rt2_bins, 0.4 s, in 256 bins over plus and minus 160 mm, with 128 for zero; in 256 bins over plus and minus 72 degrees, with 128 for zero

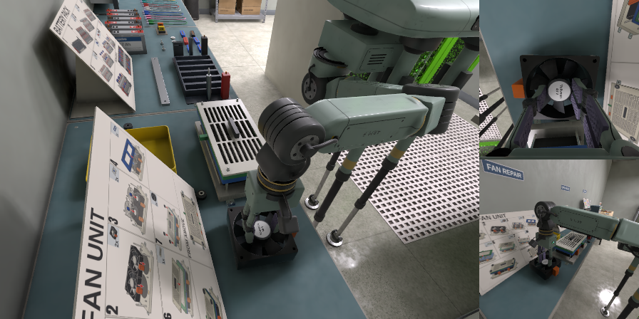R 600 398 64, 0 0 -100, 99 -10 0, 44. Base. Camera 768 625 513, -29 -65 -70, -94 31 9

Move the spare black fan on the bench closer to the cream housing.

0 131 123 117 128 128 159 181 128 128 128
